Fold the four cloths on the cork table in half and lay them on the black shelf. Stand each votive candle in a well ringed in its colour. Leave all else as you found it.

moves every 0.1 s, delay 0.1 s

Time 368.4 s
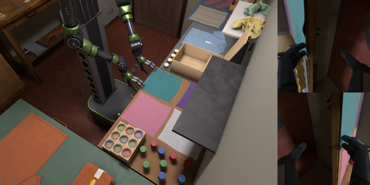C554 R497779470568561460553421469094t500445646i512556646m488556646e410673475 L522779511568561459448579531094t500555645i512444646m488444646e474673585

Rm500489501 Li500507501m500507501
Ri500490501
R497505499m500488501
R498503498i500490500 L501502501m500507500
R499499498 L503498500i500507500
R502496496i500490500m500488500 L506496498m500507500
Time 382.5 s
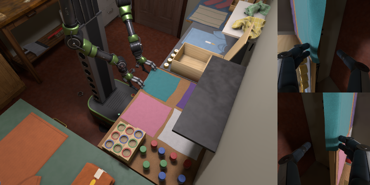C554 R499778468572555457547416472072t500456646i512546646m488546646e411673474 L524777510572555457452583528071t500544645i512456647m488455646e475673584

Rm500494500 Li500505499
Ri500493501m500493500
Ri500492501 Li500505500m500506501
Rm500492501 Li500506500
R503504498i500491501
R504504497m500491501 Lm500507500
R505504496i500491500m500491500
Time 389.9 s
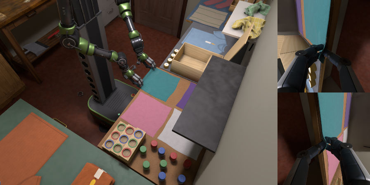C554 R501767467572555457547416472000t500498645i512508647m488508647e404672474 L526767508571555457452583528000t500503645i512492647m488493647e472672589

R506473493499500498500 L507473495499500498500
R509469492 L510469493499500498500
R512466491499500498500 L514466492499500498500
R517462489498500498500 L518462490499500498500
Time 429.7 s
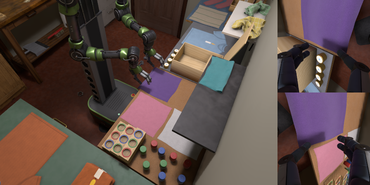C554 R508755463554578468567437460070t500456645i512544647m488544647e409700478 L533755505554578468433562540073t500544645i512454647m488455647e471700583

R483511510496499493500t500499500 L483512510496500493500t500499500i500503500m500502500
R488515508496499493500 L488515508496500493500t500495500i500505500m500505500
R491518506496500492500 L491519506495500492500t500505501i500499500m500498500
R492524505495500492500 L493523505495501492500
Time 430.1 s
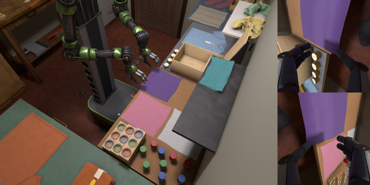C554 R502758467559572464562431463069t500456645i512542647m488543647e399697476 L527758508560572465438569537064t500540645i512458647m488459647e467697593

R494527504495500492500 L494527504495501492500t500504500m500498500
R495529502495500492500 L495529503495501492500
R497530501495500492500 L497531502495500492500
R498530501496500493500 L499530501495500493500
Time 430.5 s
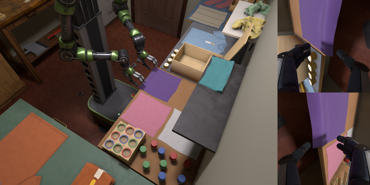C554 R500766468566564460555423467069t500456645i512542647m488543647e394696474 L525765510566564461445577533069t500544645i512457647m488457647e467696599

R500529500497499494500 L500529500496500494500
R501526499498499495500 L501526500497500496500
R502522499498499497500 L502522499498500497500
R502518499499500498500 L502518499
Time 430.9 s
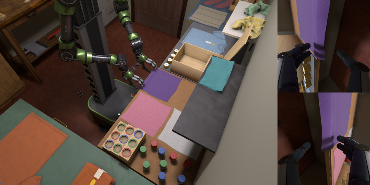C554 R500774468570558458550418470069t500456645i512542647m488543647e394696472 L525774510570558458450582530070t500544645i512457647m488457647e468696600

R503514499499500498500 L503514498499500498500
R502510498 L502510499
L502506499
hold
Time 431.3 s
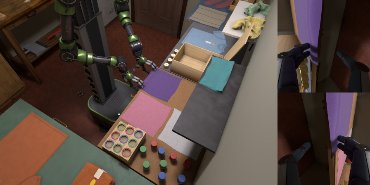C554 R500777468572555457547417471071t500456645i512544647m488545647e395696472 L525777509572555457452583528071t500544645i512456647m488456647e469696599

R502504498m500497500 Li500502500
Lm500503500
Ri500497500m500496500 Li500503500
R502503498t500505500i500495500m500494500 L503502499t500495500i500505500m500506500
R503501497 L503501499m500505500
R503500497t500505500i500495500 L504499498t500495500i500505500m500505500
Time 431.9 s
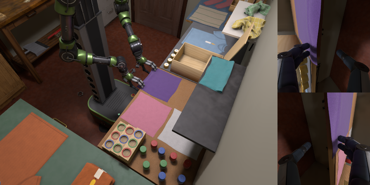C554 R500778468572555457547416472069t500458645i512544646m488545646e395696472 L525777509572555457453584528069t500542645i512456647m488456646e469696599

R503498497t500505500i500495500 L504498498t500495500i500505500m500505500
R503498497t500505500i500495500m500495500 L504498498t500495500i500505500m500505500
R504498497t500505500i500495500m500495500 L504498498t500495500i500505500m500505500
R503498497t500505500i500495500m500495500 L503498498t500495500i500505500m500505500
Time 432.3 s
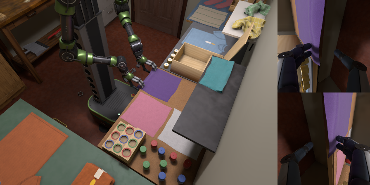C554 R501776468572555458547417471059t500464646i512540646m488540646e395696472 L526776509572555457452583528059t500536645i512461647m488460646e469696598

R503498498t500505500i500495500m500495500 L503498499t500495500i500505500m500505500
R503498498t500505500i500495500m500495500 L503498499t500495500i500505500m500505500
R503498498t500505500i500495500m500495500 L503498499t500495500i500505500m500505500
R503498498t500505500i500495500m500495500 L503498498t500495500i500505500m500505500
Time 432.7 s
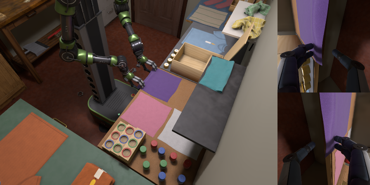C554 R501775467571556458548417471048t500469646i512535646m488535646e395696473 L526775509571556458452583528048t500531645i512466647m488466646e469696598

R503498498t500505500i500495500m500495500 L503498498t500495500i500505500m500505500
R503498498t500505500i500495500m500495500 L504498498t500495500i500505500m500505500
R503499497t500505500i500495500m500495500 L504498498t500495500i500505500m500505500
R503499498t500505500i500495500m500495500 L503498499t500495500i500505500m500505500
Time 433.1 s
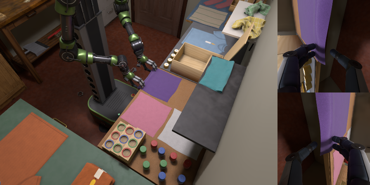C554 R502774467571556458548417471037t500475646i512529646m488530646e395696473 L527774508571556457452583528037t500525645i512471647m488471646e468696598

R502498499t500505500i500495500m500496500 L502498499t500495500i500505500m500505500
R501498500t500505500i500496500m500496500 L501498500t500495500i500505500m500504500
R500498500t500505500i500496500m500496500 L500498500t500495500i500505500m500504500
R499498499t500505500i500496500m500496500 L500498501t500495500i500505500m500504500
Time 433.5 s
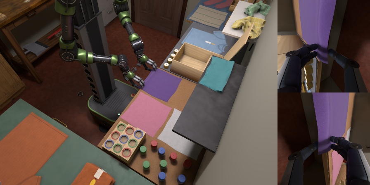C554 R502773467571556458548417471026t500481646i512524646m488525646e395696473 L527772508571556458452583528025t500519645i512477647m488476646e468696598

R499497499t500505500i500496500m500496500 L500498501t500495500i500505500m500504500
R500497499t500505500i500496500m500496500 L500498500t500495500i500505500m500504500
R500498500t500505500i500496500m500496500 L500498500t500495500i500505500m500504500
R500498500t500505500i500496500m500496500 L500498500t500495500i500505500m500504500
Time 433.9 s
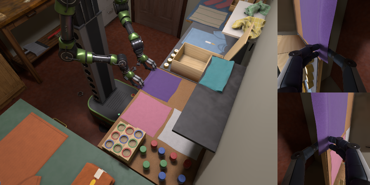C554 R502771467571556458548417471016t500487646i512520646m488520646e394696473 L526771509571556458452583528015t500513645i512483647m488481646e468696599

R500498500t500505500i500496500m500496500 L500498500t500495500i500505500m500504500
R500498500t500505500i500496500m500496500 L500499500t500495500i500505500m500504500
Rt500505500i500496500m500496500 L501500500t500495500i500505500m500504500
Rt500505500i500496500m500496500 Lt500495500i500505500m500504500
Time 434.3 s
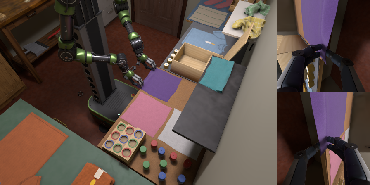C554 R501770467571556458548417471006t500492646i512515646m488516646e393696473 L526770509571556457452583528004t500507646i512488647m488485646e468696600

Rt500505500i500496500m500496500 Lt500495500i500505500m500504500
Rt500504500i500496500m500496500 L501502500i500506499m500505500
Ri500495500m500496500 Li500507499m500505500
Rm500495500 Lt500497499i500503499m500505500
Ri500494500m500494500 Lm500506499
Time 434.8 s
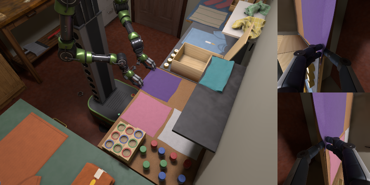C554 R501770467571556458548417471000t500496646i512513647m488513647e393696472 L526770509571555457452583528000t500506647i512489648m488489647e468695600

Ri500493499m500494499 Lm500507499
Ri500492499m500493499 Lm500507499
Ri500497498m500492499 Lm500507499
Ri500495498m500497499 Lt500492496i500507497m500506497
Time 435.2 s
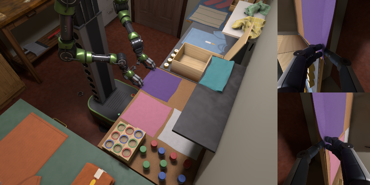C554 R501770467571556458548417471000t500495647i512511648m488511648e393696472 L526770509572555457452583528000t500506647i512488648m488491648e468695600

Rt500514493i500488495m500490495 Lt500482491i500515494m500513494
Rt500523487i500481492m500483491 Lt500474485i500522490m500520490
Rt500528482i500476488m500477488 Lt500473482i500524488m500522488
Rm500478489 Lt500475483
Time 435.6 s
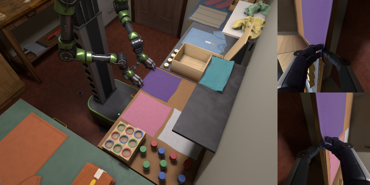C554 R501770467572556458548417471000t500496647i512511648m488510647e393696472 L526769508572555457452583528000t500503646i512489648m488492648e468695600

hold
R500500498 L502501501
R501496497 L502497500
R501490496499500500500 L502491499500500500500
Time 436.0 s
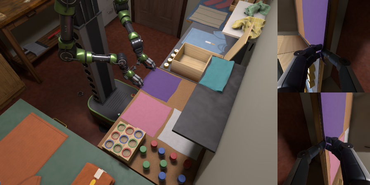C554 R501769467572556458548417471000t500498645i512510647m488509647e393696472 L526769508572555457453583528000t500502645i512490647m488492647e468695600

R503483495499500499500 L503485498t500476484i500522489
R504477494498500498500 L505479496500500499500m500521489
R506473493 L507473495499500498500
R508468491498501498500 L510469494499500497500
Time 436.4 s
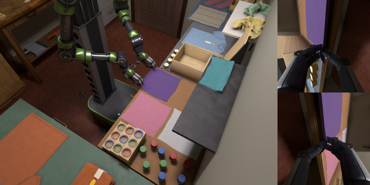C554 R502764466572555457547416472000t500498645i512510647m488509647e392695473 L526764508572555457453584528000t500502645i512491647m488492647e468695601

R512464490498501497500 L514465492499500497500
R517460488498500497500 L519460490498500497500
R522457485498500497500 L524456487498500496500
R526455482497500497500 L527454485498500496500
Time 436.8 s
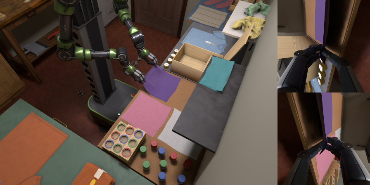C554 R505753464574552456544414474000t500498645i512510647m488509647e392695474 L530753505573552456455585527000t500502645i512491647m488492647e467695601

R528454481497501496500 L530454483498499496500
R530453481497501496500 L531453482498499496500
R529453481497501496500 L532453482498499495500
R530453481497500495500 L531453482497500495500
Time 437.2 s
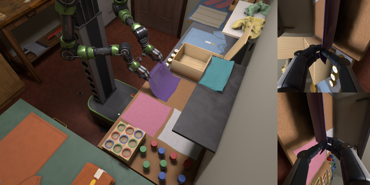C554 R514738459575548455541412476000t500498645i512510647m488509647e397697476 L538738500575548454459588525000t500502645i512491647m488492647e467697595

R530454480497500495500 L531454483497500495500
R530454480497500495500 L531455483497500495500
R531454480496500495500 L532454482497499494500
R531455480496500494500 L533455481497499494500
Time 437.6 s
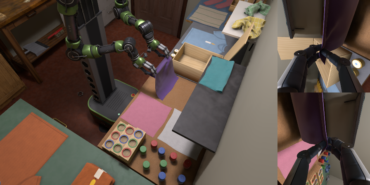C554 R523722453578542454536409478000t500498645i512510647m488509647e405699478 L547722494577543453463590522000t500502645i512491647m488492647e470699587

R531455480496500494500 L533455481497499494500
R531455480496501494500 L533455482497500494500
R531454480496501495500 L532454482497500494500
R530454480496501494500 L531454483496500494500
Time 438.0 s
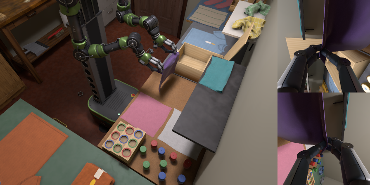C554 R533707447580536452531407482000t500498645i512510647m488509647e417700477 L557707488580536452469593519000t500502645i512491647m488492647e476700577

R529453481496500494500 L531453483496499494500
R528453481496500494500 L530453483496499494500
R527452482496500494500 L529452484497499493500
R527452482496501494500 L528451484496499493500
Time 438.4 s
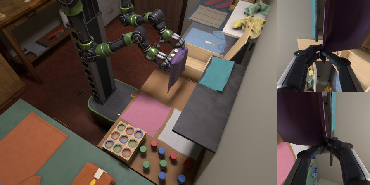C554 R542692442582529451525404486000t500498645i512510647m488509647e429700476 L567692483582529450475596515000t500502645i512491647m488493647e483700566

R526451483496501494500 L528451485496500493500
R526450483496500494500 L527450485496500493500
R525450483496500494500 L527450485496500494500
R525451483496500493500 L527450485497499494500
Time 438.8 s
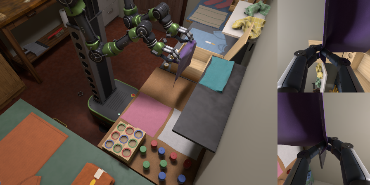C554 R551676437584521450518402489000t500498645i512510647m488509647e442699473 L575676478583521449482598511000t500502645i512491647m488493647e492699556

R526451483496500493500 L528451485496499494500
R527451483496500494500 L528451485497499493500
R527451482497500494500 L528452485497500494500
R526453482497501495500 L528453485497500495500
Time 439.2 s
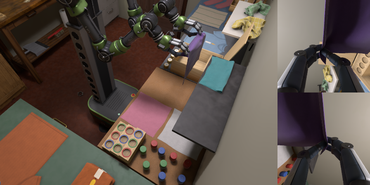C554 R559659432585513449512401494000t500498645i512510647m488508647e455695470 L583659473585514449488599507000t500502645i512492647m488493647e501695546

R526457483 L528456485498500496500
R524460484498501497500 L526460486498499497500
R523465485 L524464487
R520469486499500498500 L522469489499499498500
